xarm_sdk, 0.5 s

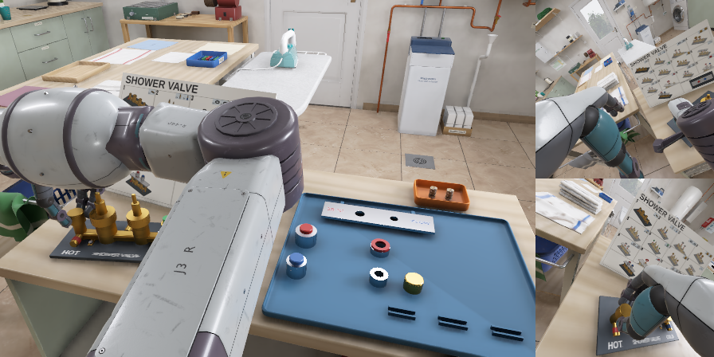R 724 193 73, 1 0 -100, 95 -33 0, 22, tips 21 37 153, 34 79 154, 9 79 154. L 674 349 314, 0 0 -100, -100 0 0, 119, tips 21 14 152, 30 -130 154, 6 -130 154. Camera 165 -341 547, 84 19 -51, 22 -98 -1
right.set_servo_cartesian([724.3, 192.5, 72.6, 179.7, -0.1, 70.9])
right.set_gripper_position(155)
right.move_thumb(20.8, 37.0, 152.7)
right.move_index(33.8, 79.1, 153.9)
right.move_middle(8.7, 79.2, 154.2)
left.set_servo_cartesian([673.7, 349.5, 314.1, 180.0, -0.1, -90.0])
left.set_gripper_position(850)
left.move_thumb(21.5, 13.7, 151.9)
left.move_index(29.9, -129.6, 153.6)
left.move_middle(5.8, -130.1, 154.5)

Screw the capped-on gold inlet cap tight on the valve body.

right.set_servo_cartesian([724.4, 192.5, 73.4, 179.9, 0.2, 71.9])
right.set_gripper_position(168)
right.move_thumb(20.9, 35.8, 152.7)
right.move_index(33.7, 80.5, 154.2)
right.move_middle(8.4, 80.3, 154.5)
left.set_servo_cartesian([673.3, 348.8, 314.5, 180.0, 0.0, -90.0])
